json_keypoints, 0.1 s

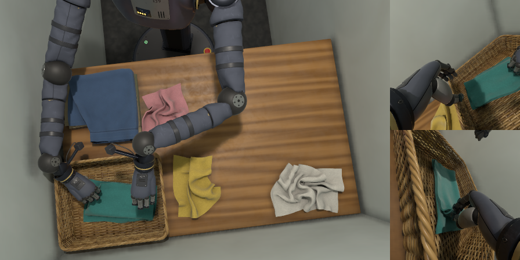R 768 -148 49, 32 7 -94, 44 87 21, 0, tips 16 44 121, 20 58 126, 4 59 125, -12 52 122, -28 53 109. L 725 52 192, 32 -4 -95, -95 -8 -31, 50, tips 14 -14 124, 21 -79 125, 4 -79 125, -13 -80 122, -28 -81 109. Base. Camera 579 216 1169, -9 -1 -100, -15 99 0
{"right": {"points": [728.6, -156.1, 162.6, 763.2, -156.9, 47.2, 771.9, -139.5, 51.5], "thumb": [15.7, 44.0, 121.2], "index": [20.3, 58.1, 125.8], "middle": [3.7, 58.9, 125.1], "ring": [-12.5, 51.5, 121.6], "little": [-27.8, 53.5, 109.2]}, "left": {"points": [686.6, 57.4, 305.4, 691.4, 49.2, 180.8, 757.6, 55.0, 202.5], "thumb": [14.4, -14.4, 124.1], "index": [20.8, -79.4, 125.2], "middle": [4.1, -79.4, 125.3], "ring": [-12.6, -80.0, 121.8], "little": [-27.7, -81.3, 109.4]}, "base": [0.0, 0.0, 0.000]}

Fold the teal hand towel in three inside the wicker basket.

{"right": {"points": [730.2, -158.0, 176.4, 764.6, -158.8, 61.0, 773.4, -141.3, 65.2], "thumb": [21.3, 78.0, 100.2], "index": [19.6, 31.3, 112.9], "middle": [4.7, 45.2, 118.7], "ring": [-12.5, 51.4, 121.6], "little": [-27.9, 54.1, 109.2]}, "left": {"points": [686.5, 57.4, 305.5, 691.3, 49.2, 180.9, 757.6, 55.1, 202.7], "thumb": [14.6, -14.2, 124.2], "index": [20.8, -79.6, 125.2], "middle": [4.1, -79.5, 125.3], "ring": [-12.6, -80.2, 121.9], "little": [-27.6, -81.5, 109.4]}, "base": [0.3, 0.0, 0.000]}
